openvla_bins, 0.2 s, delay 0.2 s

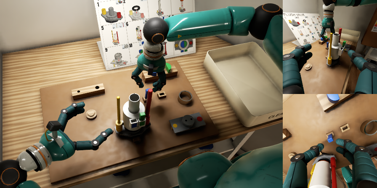R 24 -31 865, -7 62 78, 99 13 -1, 30, tips 0 -24 145, 12 23 147, -12 23 146. L -130 71 664, 63 -44 64, 75 55 -37, 92, tips 0 56 146, 12 -54 147, -12 -54 147. Base. Camera 770, 6 -61 -79

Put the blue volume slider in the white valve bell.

128 133 135 128 129 129 28 128 136 128 128 120 128 128 120 128 128 128 128 128 128 128 189 128 128 128 128 128 128 128 128 128 128 128 128
